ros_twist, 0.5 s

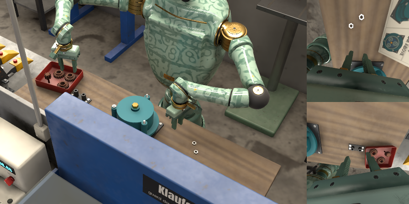R 453 -345 220, 0 1 -100, 37 -93 -1, 48. L 377 180 110, 0 0 -100, 98 -20 1, 29. Base. Camera 1424 693 1404, -60 -37 -71, -54 84 3

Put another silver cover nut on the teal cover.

right_twist: {linear: {x: 0.000, y: 0.001, z: 0.000}, angular: {x: 0.00, y: 0.00, z: 0.00}}
right_gripper: {position: 0.048}
left_twist: {linear: {x: -0.052, y: 0.144, z: -0.121}, angular: {x: 0.00, y: 0.01, z: 1.01}}
left_gripper: {position: 0.029}
cmd_vel: {linear: {x: 0.000, y: 0.000}, angular: {z: 0.000}}
